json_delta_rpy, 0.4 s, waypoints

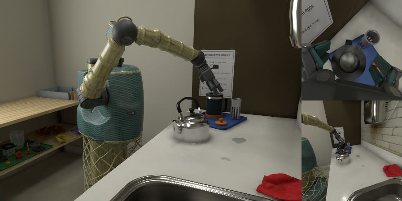R 548 375 155, 33 42 -85, 79 -62 0, 112. Camera 1461 -789 407, -79 58 -21, 60 80 0

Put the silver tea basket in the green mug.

{"arm": {"position": {"x": 31.9, "y": 7.4, "z": 31.4}, "rotation": {"roll": 1.2, "pitch": -0.9, "yaw": -1.5}, "grip": 0.97}}
